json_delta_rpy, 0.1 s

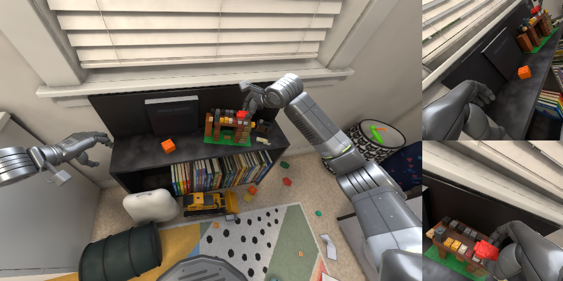R 659 -295 180, 5 16 -99, 96 -29 0, 26, tips 16 27 124, 24 67 125, 7 68 125, -10 42 56, -22 42 51. L 601 242 123, 22 -15 -96, -79 55 -26, 57, tips 14 -11 124, 21 -82 125, 4 -82 125, -13 -83 121, -28 -85 109. Camera 233 -20 628, 57 -19 -80, -22 -97 7

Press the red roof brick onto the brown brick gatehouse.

{"right": {"position": {"x": -0.2, "y": 0.1, "z": -3.2}, "grip": 0.11}}
